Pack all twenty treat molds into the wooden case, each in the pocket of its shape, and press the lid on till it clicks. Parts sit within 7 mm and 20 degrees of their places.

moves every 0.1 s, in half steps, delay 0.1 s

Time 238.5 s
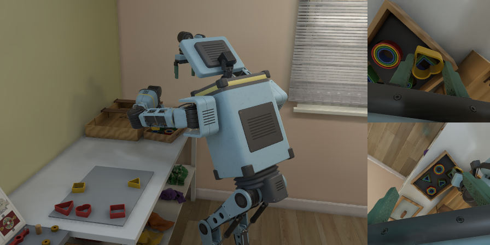C520 R502609739499600500422500437110e565590765 L457687747500600499402500483049e441647671

L521508601503472501500
L519512589502472499500
L515516571502476499500
L507520546503482501500
L501516523503490501500
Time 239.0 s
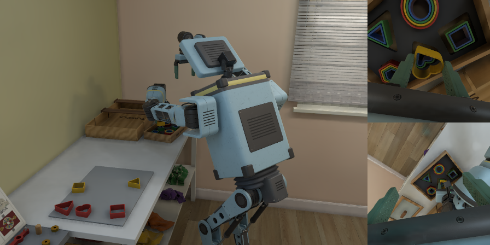C520 R502609739499600500422500437110e565590765 L463690770500600499409500459049e459644693

L498508507
L498502501500498500500
hold
hold
L500506500
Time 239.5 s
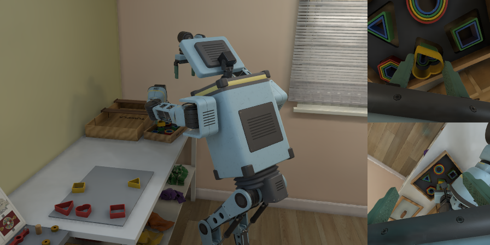C520 R502609739499600500422499437110e565590765 L463692772500600500410500455049e462645696

L500514500
L500516500
L500512500
L500512500
L500512500
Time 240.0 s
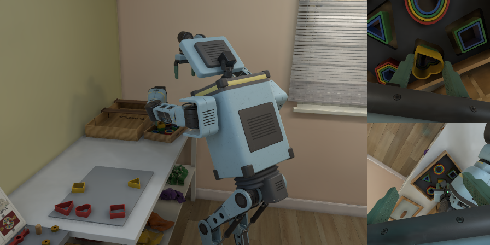C520 R502609739499600500422499437110e565590765 L463695772500600500410500456049e462646695

L500516500
L502520499
L502522499
L500522500
Le497500499
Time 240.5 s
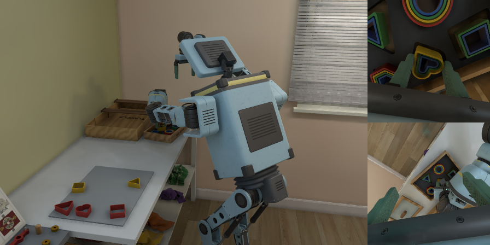C520 R502609739499600500422499437110e565590765 L463700772500600500410500456049e463649695

L500504500
hold
hold
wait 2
L500502500500500500514
hold
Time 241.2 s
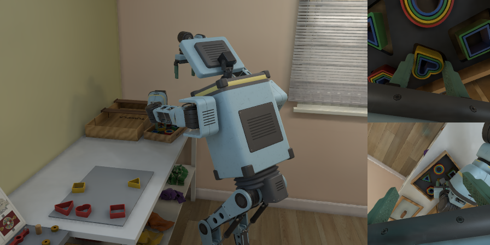C520 R502609739499600500422499437110e565591764 L463701772500600500410500456049e463649695

hold
hold
L500490500
L498478501
L497462497
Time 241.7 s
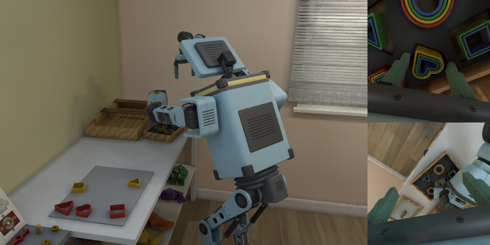C520 R502609739499600500422499437110e565591765 L463700772500600500410500456063e463648695

L496450489500502500500
L489448468
L481460437500504500500
L473474414500504500500
L469486403499504498500e429506414
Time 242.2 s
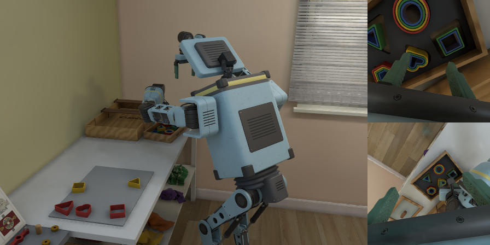C520 R502609739499600500422499437110e565591765 L460688762500600500409500458063e454645688

L469496401499504498500
L470500398497506499500
L471500396
L472500398500504500500
L473502395500504500500
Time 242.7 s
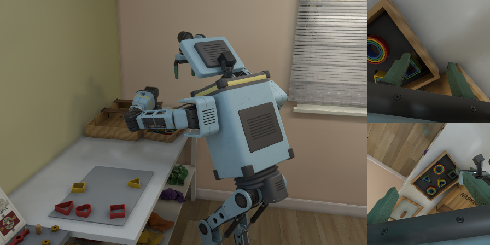C520 R502609739499600500422499437110e565591765 L452687734500600500408500461063e438648663

L475502394499506498500
L476500396
L478500398497504499500
L480500397498504501500e492482393
L482502396500504500500e499474391
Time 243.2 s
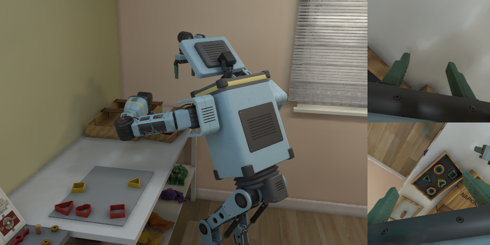C520 R502609739499600500422499437110e565591765 L446687706500600500406500466063e432648635

L483500394499506498500
L486500395
L488500394498504501500
L490500394498504501500
L492500395499504498500
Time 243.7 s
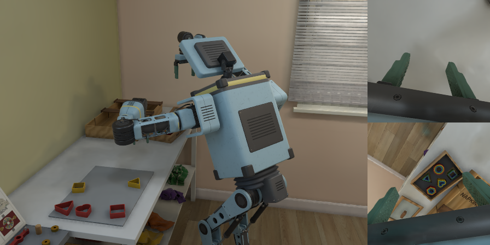C520 R502609739499600500422499437110e565591765 L442687676499600500405499470063e435641603

L492498395499504498500
L494498394500504500500
L497500396500506500500
L500500394e586438416
L500500392498504501500e593446425
